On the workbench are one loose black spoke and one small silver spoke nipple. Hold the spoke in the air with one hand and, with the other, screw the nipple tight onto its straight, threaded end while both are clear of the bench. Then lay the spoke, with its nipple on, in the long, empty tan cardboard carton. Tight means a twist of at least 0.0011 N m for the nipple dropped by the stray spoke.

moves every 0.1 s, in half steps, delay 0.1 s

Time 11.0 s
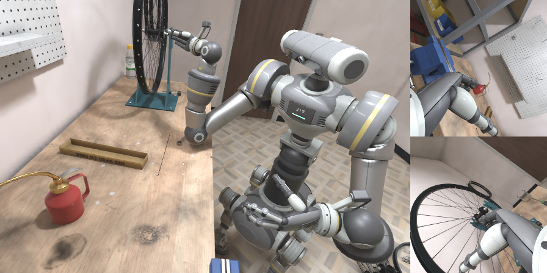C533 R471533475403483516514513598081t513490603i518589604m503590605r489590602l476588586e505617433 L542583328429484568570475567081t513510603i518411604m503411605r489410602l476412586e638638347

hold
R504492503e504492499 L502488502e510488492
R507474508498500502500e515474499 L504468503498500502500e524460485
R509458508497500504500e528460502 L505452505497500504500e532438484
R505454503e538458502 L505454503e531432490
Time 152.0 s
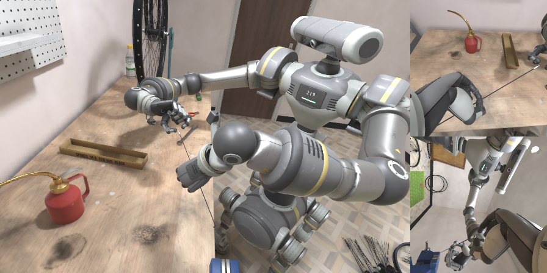C533 R492581377538530413589462526005t514527591i515552592m505536562r492533556l482533550e494581473 L506593348519574564585455526000t515467591i516457592m506463557r492466551l482466547e595566328

R502500502462468594500
R504500503462468594500
R502502502462468594500
R500502500462468594500
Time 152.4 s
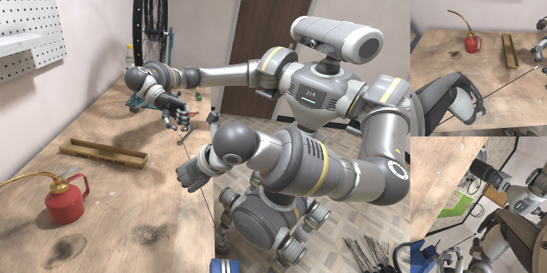C533 R493581377539530413579538548005t514527591i515552592m505536562r492533556l482533550e492573471 L506593348519574564585455526000t515467591i516457592m506463557r492466551l482466547e595566328

R498502500462468594500
R498502502462468594500
R500502502460468592500
R500502500460468592500
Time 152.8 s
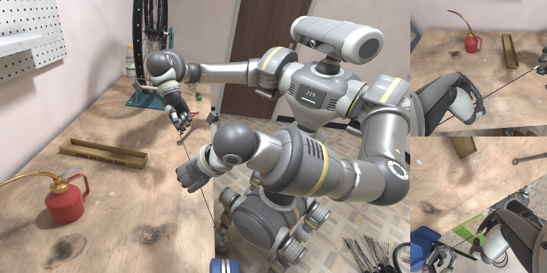C533 R493582378538531413518590540005t514527591i515552592m505536562r492533556l482533550e492570478 L506593348519574564585455526000t515467591i516457592m506463557r492466551l482466547e595566328

R498502500462470594500
R496500499462470594500e518494561
R496500501462468594500
R498502502462468594500
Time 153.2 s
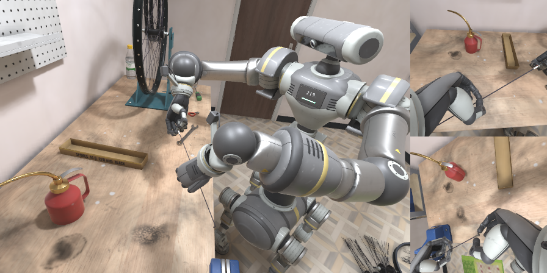C533 R492582377538530413446584506005t514527591i515552592m505536562r492533556l482533550e495570490 L506593348519574564585455526000t515467591i516457592m506463557r492466551l482466547e595566328

R496502499460468592500
R496498497460468592500
R498498500463470586500
R500498500476482554500
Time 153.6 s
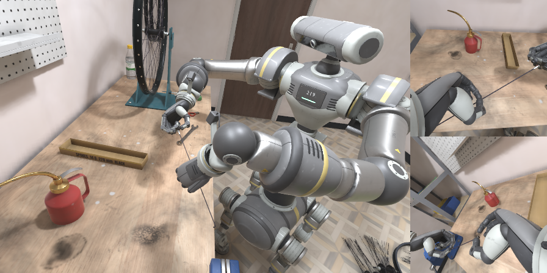C533 R492582377539530413409525468005t514527591i515552592m505536562r492533556l482533550e500571501 L506593348519574564585455526000t515467591i516457592m506463557r492466551l482466547e595566328

R500500500
hold
R500500500500500500500
hold
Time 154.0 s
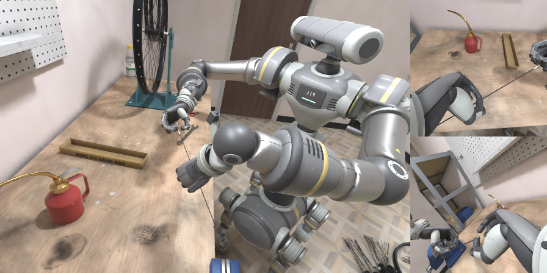C533 R492582377539530413409499459005t514527591i515552592m505536562r492533556l482533550e501573503 L506593348519574564585455526000t515467591i516457592m506463557r492466551l482466547e595566328

hold
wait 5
R500502500498500498500
R500506500496500497500
R500508500496502497500
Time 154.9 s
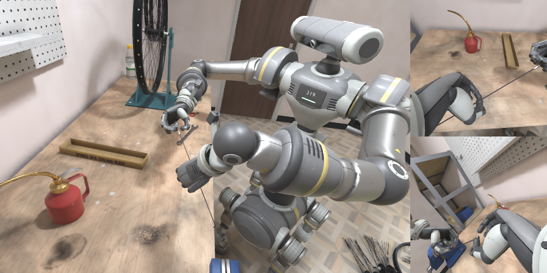C533 R492583377539529413409500459005t514527591i515552592m505536562r492533556l482533550e501573504 L506593348519574564585455526000t515467591i516457592m506463557r492466551l482466547e595566328

R500506500496502497500
hold
hold
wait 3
Rt500503500i500496500e502510500
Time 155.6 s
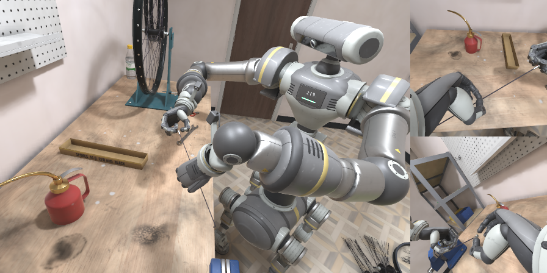C533 R492584377539527412408500460005t514527591i515552592m505536562r492533556l482533550e502575504 L506593348519574564585455526000t515467591i516457592m506463557r492466551l482466547e595566328

Rt500505500i501494500
hold
Rt500503500i501494499
Rt500503500i500495499
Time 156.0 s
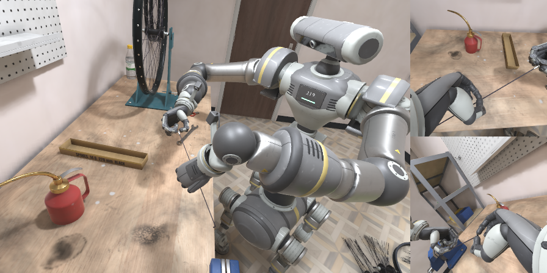C533 R492584377539527412408500460000t514530591i516547592m505536562r492533556l482533550e502577504 L506593348519574564585455526000t515467591i516457592m506463557r492466551l482466547e595566328

Rt500500499i500498499
Rt501501498m500500499r500500498l500500498
Rt501503498i501497498m500500498
Rr500500497l500500498
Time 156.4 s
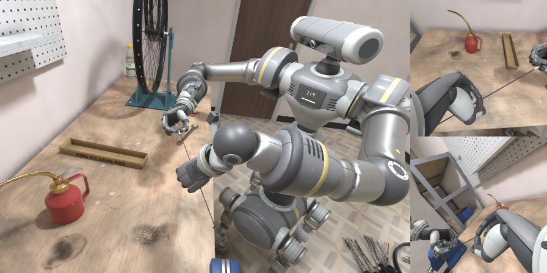C533 R492584377539527412408500460000t514531590i516545592m505536561r492534555l482533550e502576504 L506593348519574564585455526000t515467591i516457592m506463557r492466551l482466547e595566328

Rm500500498l500500498
Rt500503499i500497499m500500498r500500498
Rr500501498
hold
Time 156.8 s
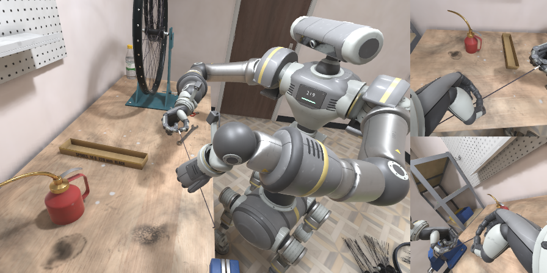C533 R492584377539527412408500460000t515531590i516545592m505536559r492533553l482533547e502577504 L506593348519574564585455526000t515467591i516457592m506463557r492466551l482466547e595566328

hold
hold
hold
R500500500509506477500
R500500500523520439500e487488483
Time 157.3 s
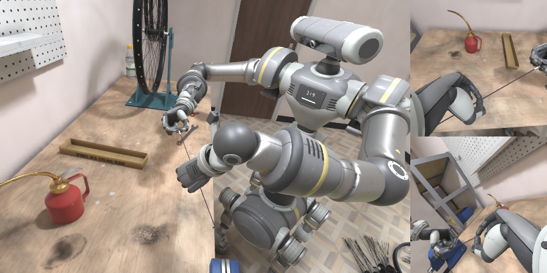C533 R492584378539527412408503461000t514531590i516544592m505536558r492534551l482533547e502576504 L506593348519574564585455526000t515467591i516457592m506463557r492466551l482466547e595566328

R502500500535528413500
R504502499539526404500
R504500501539526404500
R504500501541528404500
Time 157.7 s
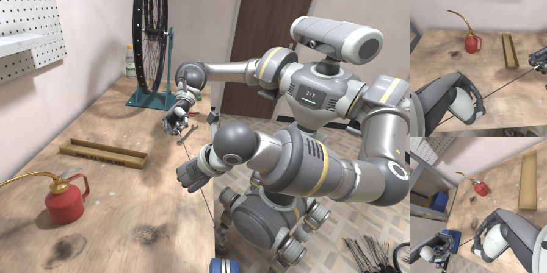C533 R492584378538526411426566487000t514531591i516544592m505536558r492534551l482533547e498574498 L506593348519574564585455526000t515467591i516457592m506463557r492466551l482466547e595566327

R504500501541528404500
R502500498538526406500
R502498498538526406500
R502498498541528404500
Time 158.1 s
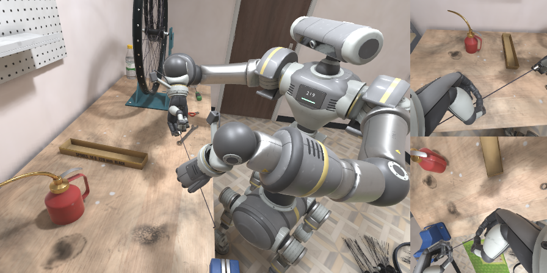C533 R493583378538526411490597524000t514531591i516544592m505536558r492534551l482533547e494574485 L506593348519574564585455526000t515467591i516457592m506463557r492466551l482466547e595566327

R502498500541528404500 Lt500498499i501503498
R500498500538528406500
R500500498538528406500
R500500498538528406500
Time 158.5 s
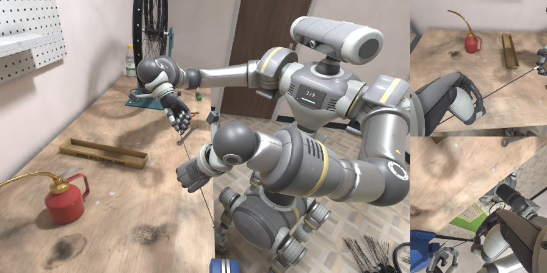C533 R493583378538527412561565546000t514531591i516544592m505536558r492534551l482533547e493576474 L506593348519574564585455526000t515467590i516457592m506463557r492466551l482466547e595566327

R500498498538528406500
R498498498539528404500
R498500500539528404500
R498500500538528406500e514526523
